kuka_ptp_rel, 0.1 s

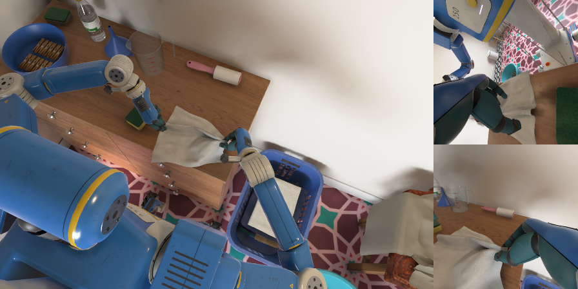R joints 9 60 -15 135 57 -57 60, 460 -142 880, -2 59 -81, 100 7 2, 0, tips 19 34 126, 17 49 125, 6 45 62. L joints 47 61 -44 119 106 -70 -84, 442 92 885, 32 -24 -92, 69 72 6, 36, tips 15 -12 125, 15 -82 126, 6 -44 74. Torso joints 526. Base. Camera 104 -253 1791, 34 14 -93, 41 -91 2

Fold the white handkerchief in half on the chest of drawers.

L: PTP_REL {A1 0.75, A2 -1.57, A3 -0.44, A4 -2.31, A5 1.79, A6 -2.93, A7 -3.96}
L: GRIP(36.5)
